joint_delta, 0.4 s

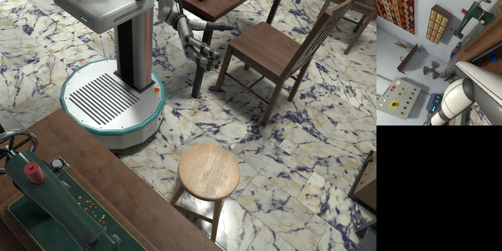R joints -105 39 130 64 -102 125, 6 639 254, -34 93 14, 93 35 -9, 136, tips 21 -15 175, 30 148 177, 6 149 178, -18 150 173, -40 147 146. Torso joints 531. Camera 767 1021 863, -52 -31 -80, -64 76 12

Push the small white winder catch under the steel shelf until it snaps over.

R499499501500501499488t496518503m499487501r498487503l496489506
